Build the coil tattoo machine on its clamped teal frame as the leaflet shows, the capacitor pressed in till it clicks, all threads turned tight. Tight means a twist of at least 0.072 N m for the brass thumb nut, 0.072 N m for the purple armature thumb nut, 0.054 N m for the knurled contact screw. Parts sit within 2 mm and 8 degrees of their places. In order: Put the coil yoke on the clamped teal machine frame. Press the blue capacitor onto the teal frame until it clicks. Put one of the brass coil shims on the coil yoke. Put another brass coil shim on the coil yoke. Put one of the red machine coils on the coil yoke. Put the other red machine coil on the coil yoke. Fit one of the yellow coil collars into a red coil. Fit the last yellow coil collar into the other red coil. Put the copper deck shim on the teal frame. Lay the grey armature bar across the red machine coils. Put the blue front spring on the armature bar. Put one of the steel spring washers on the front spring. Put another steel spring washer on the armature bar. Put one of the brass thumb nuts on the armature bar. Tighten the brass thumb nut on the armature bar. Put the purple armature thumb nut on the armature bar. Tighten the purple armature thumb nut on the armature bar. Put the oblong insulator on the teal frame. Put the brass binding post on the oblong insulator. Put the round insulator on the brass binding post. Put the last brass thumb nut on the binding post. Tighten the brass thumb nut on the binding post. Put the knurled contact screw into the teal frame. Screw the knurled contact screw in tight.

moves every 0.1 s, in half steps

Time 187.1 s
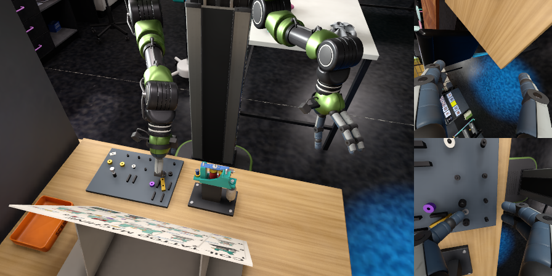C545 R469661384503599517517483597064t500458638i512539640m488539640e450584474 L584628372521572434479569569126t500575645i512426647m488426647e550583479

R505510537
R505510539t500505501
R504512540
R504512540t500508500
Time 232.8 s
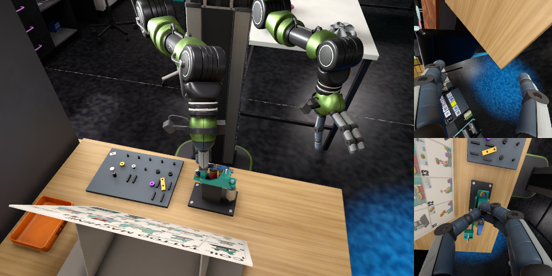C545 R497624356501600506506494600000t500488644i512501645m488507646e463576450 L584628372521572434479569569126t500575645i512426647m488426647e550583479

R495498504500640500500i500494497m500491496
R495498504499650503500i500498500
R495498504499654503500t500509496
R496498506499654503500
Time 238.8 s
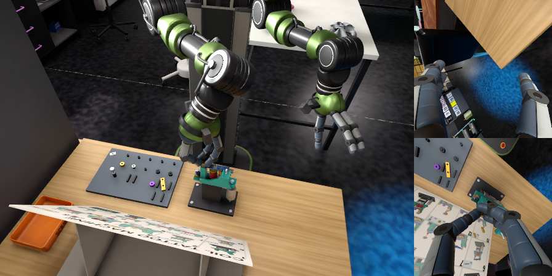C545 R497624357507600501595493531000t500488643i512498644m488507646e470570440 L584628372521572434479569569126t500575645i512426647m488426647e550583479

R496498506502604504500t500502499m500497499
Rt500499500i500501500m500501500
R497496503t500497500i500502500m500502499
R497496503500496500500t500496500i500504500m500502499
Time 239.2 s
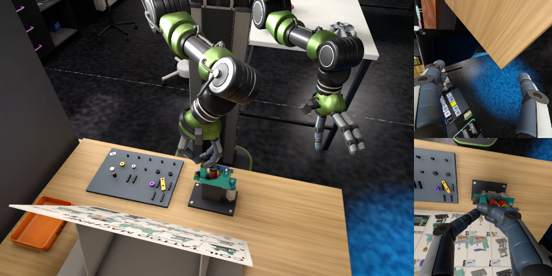C545 R497624357505600500600495497001t500487643i512498644m488510646e473566434 L584628372521572434479569569126t500575645i512426647m488426647e550583479

R498494501500452500500t500497500
R498496501500404500500t500501500
R499498498500368500500t500504500
R499498498500354500500
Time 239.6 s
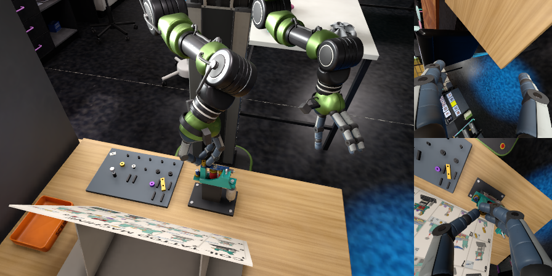C545 R497624357505600503592494539003t500486643i512501644m488510646e471569439 L584628372521572434479569569126t500575645i512426647m488426647e550583479

R499498498498348501500t500503500i500501500
R499500498497348499500t500495502i500503503m500498501
R500500500497348499500i500502503m500497501
R502502499497356499500
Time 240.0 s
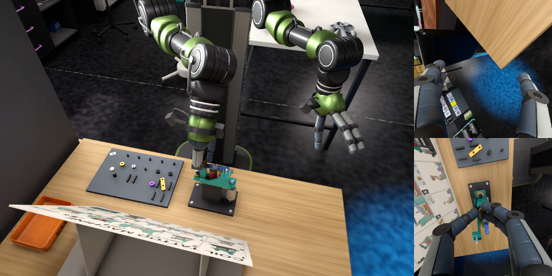C545 R497624357501600507518493598006t500483645i512504646m488509647e465575447 L584628372521572434479569569126t500575645i512426647m488426647e550583479

R502502499496398500500m500495500
Rt500502499i500498499m500498499
R500502500497482499500t500507498i500494497m500495498
R498500501499504498500t500512496i500490495m500492496
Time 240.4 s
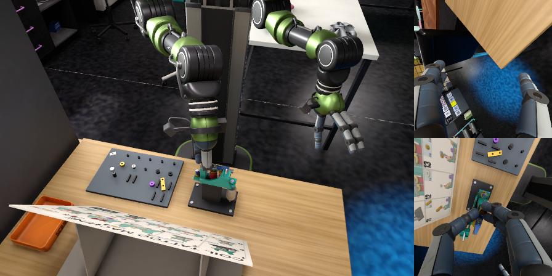C545 R498624356499600505484495599003t500486644i512505647m488507646e462576450 L584628372521572434479570569126t500575645i512426647m488426647e550583479

R498500501500548500500t500511496i500490495m500491496
R496500502502596499500i500490496m500491496
R497500503500632500500i500493497m500490495
R495500504500648500500i500497499m500489495
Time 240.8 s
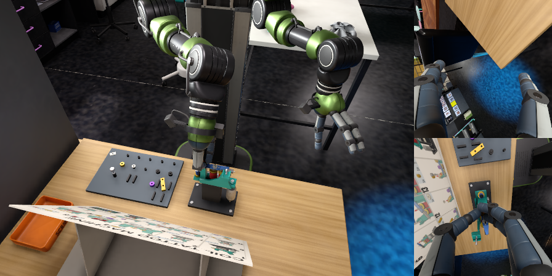C545 R497624356503600506535493593000t500488644i512498644m488506646e464575448 L584628372521572434479569569126t500575645i512426647m488426647e550583479

R495498504499654503500t500509496i500499500
R495498504499656503500
R496500506500656504500
R496500506500648504500t500506498m500492497
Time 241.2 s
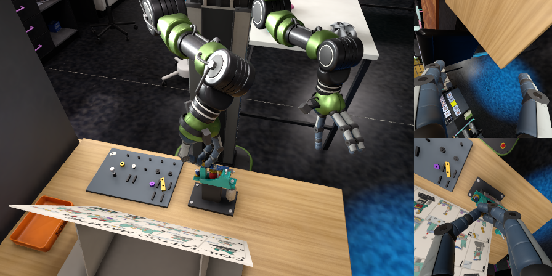C545 R497624357507600502595493532000t500488643i512499644m488506646e470570440 L584628372521572434479569569126t500575645i512426647m488426647e550583479

R496498506502606504500t500502499i500499500m500497499
Rt500499500i500501500m500501500
R495496504t500498500i500502500m500502500
R497496503501496502500t500496500i500504500m500502499
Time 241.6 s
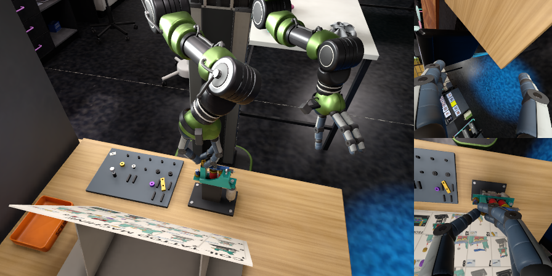C545 R497624357505600500600495497001t500487644i512500644m488510647e473566434 L584628372521572434479569569126t500575645i512426647m488426647e550583479

R496496502500452500500i500504500m500502499
R498496501500404500500t500499500
R499498498500368500500t500503500i500503501
R499496498498354501500t500504500
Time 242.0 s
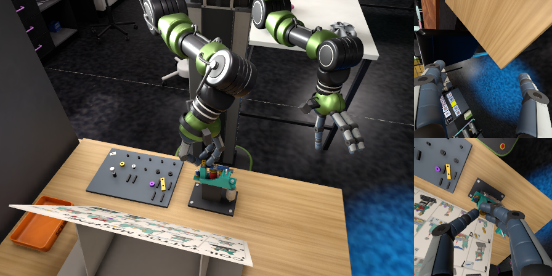C545 R497624357505600504587494549004t500486644i512503644m488511646e471569439 L584628372521572434479569569126t500575645i512426647m488426647e550583479

R499498498497350499500
R499498498497348499500t500496502i500501502m500498501
R500502500497348499500m500497501
R502502499497354499500
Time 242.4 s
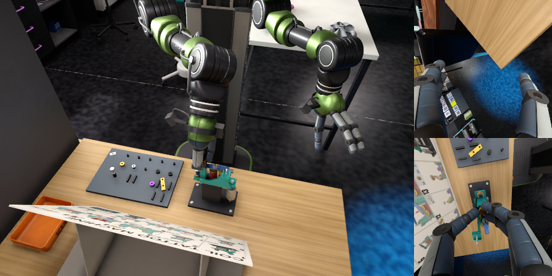C545 R498624357501600507517493598007t500483645i512505646m488509647e465575448 L584628372521572434479569569126t500575645i512426647m488426647e550583479

R500502500496398500500i500501500m500495500
R499500498496446500500t500502499i500498499m500498499
R500500500497482499500t500507498i500494498m500495498
Rt500512496i500490496m500492496
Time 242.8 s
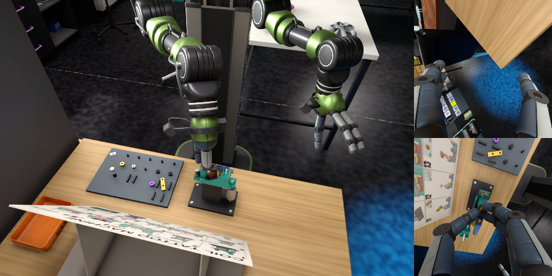C545 R498624356499600505484495599005t500485645i512506647m488508647e462577450 L584628372521572434479570569126t500575645i512426647m488426647e550583479

Rt500512495i500489495m500491495
Rm500490496
Ri500491496
Rt500508497i500493497m500489496
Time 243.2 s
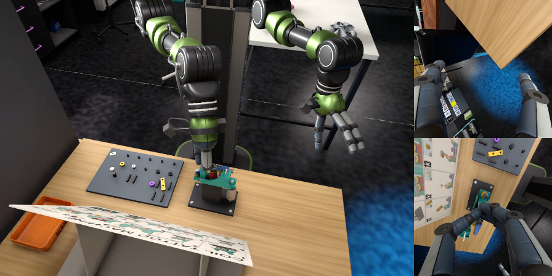C545 R498624356499600505483495598000t500489643i512501645m488507646e462577450 L584628372521572434479569569126t500575645i512426647m488426647e550583479

Rm500489495
Ri500495498
R499500503500526500500
R497500503500572500500
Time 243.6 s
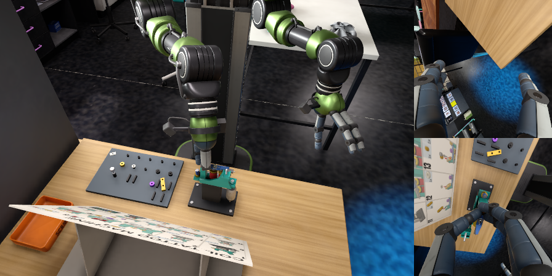C545 R497624356500600505491495599000t500489643i512500644m488507646e462576450 L584628372521572434479569569126t500575645i512426647m488426647e550583479

R495502504500616500500
R495502504500642500500i500498499m500488494
R495502504501652502500
R496502506501654502500i500499500m500489495
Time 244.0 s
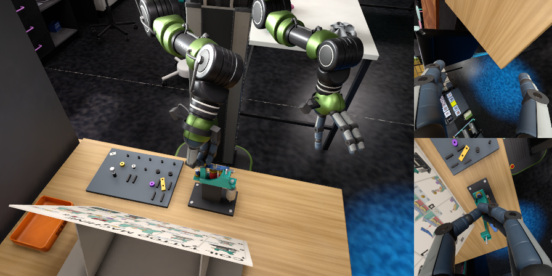C545 R497624356505600505564493577000t500489643i512499644m488506646e466574446 L584628372521572434479569569126t500575645i512426647m488426647e550583479

R496502506501654502500t500505498i500501501m500491496
R496502506501654502500t500501500i500504502m500494498
R496502506502628504500i500502501m500497499
R496500506502580504500t500501500i500500499m500499500
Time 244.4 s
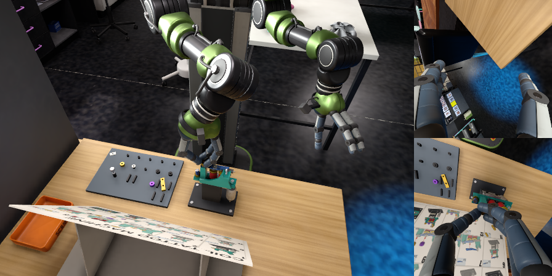C545 R497624357506600500600494506000t500488644i512499644m488507646e472567436 L584628372521572434479569569126t500575645i512426647m488426647e550583479

Rt500499500i500502500m500501500
R497498503t500498499i500503500m500502499
R497496503500476500500t500497500i500505501m500503499
R498496501500428500500t500497500m500502499
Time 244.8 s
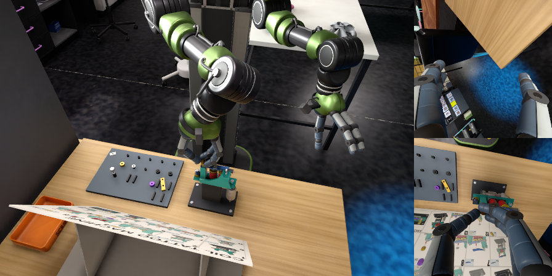C545 R497624357506600500600494505003t500486643i512501644m488510646e473566434 L584628372521572434479569569126t500575645i512426647m488426647e550583479

R498498501500384500500t500499500i500504501
R499498498500360500500t500502500i500503501
R499498498498350501500t500504499
R499498498498348501500t500503500i500502500
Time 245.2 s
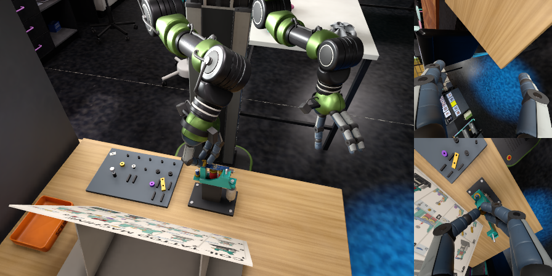C545 R497624357504600505567493574004t500487643i512505645m488511646e469572443 L584628372521572434479569569126t500575645i512426647m488426647e550583479

R500500500497348499500t500496502i500500502m500497501
R500502500497348499500t500495502
R500502500497374499500m500497501
R500502500496422500500i500501500m500495500
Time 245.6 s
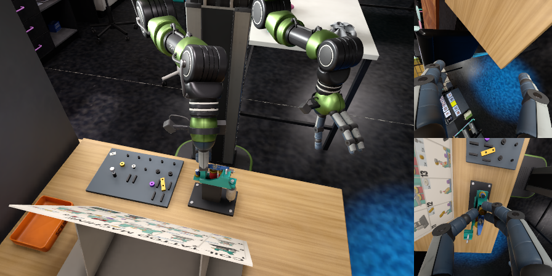C545 R498624356499600507492493599008t500483645i512506647m488509647e463576449 L584628372521572434479569569126t500575645i512426647m488426647e550583479

Rt500502500i500498499m500498499
Rt500507498i500493497m500495498
R498500501499526498500t500512496i500489496m500492496
R496500502499574498500t500511495i500489495m500491496
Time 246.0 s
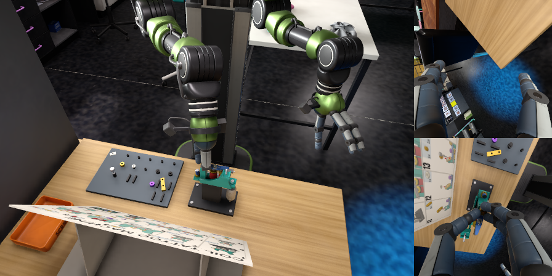C545 R497624356499600505491495599001t500488644i512503646m488507646e462577450 L584628372521572434479569569126t500575645i512426647m488426647e550583479

R496500502500616500500t500510496i500490496m500490496
R495498504500640500500i500493497m500489495
R495498504501650502500i500498500
R496498506499654503500
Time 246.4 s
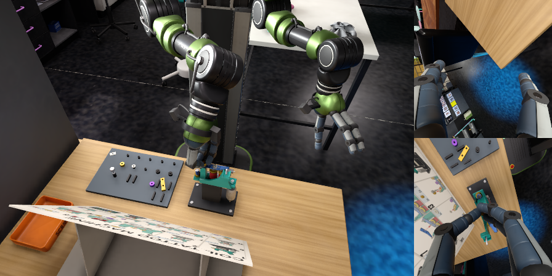C545 R497624357505600505564493577000t500488644i512498644m488507646e466574446 L584628372521572434479569569126t500575645i512426647m488426647e550583479

R496498506499654503500i500500501
R498500505499654503500
R496498506501628502500t500505498m500494497
R495498504502580504500t500499500m500499500
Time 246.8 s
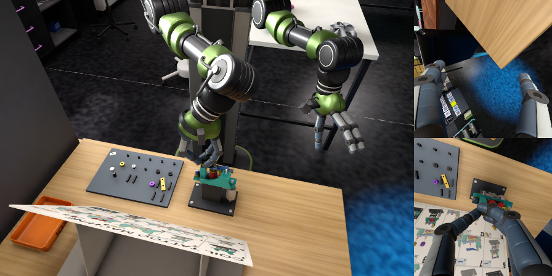C545 R497624357506600500600494505000t500488644i512498645m488508646e472567436 L584628372521572434479569569126t500575645i512426647m488426647e550583479

R497498503t500498500i500502500m500501500
R497496503503508501500t500497500i500503500m500502500
R497496503502474499500t500496500i500505500m500503499
R498496501501426497500t500498500
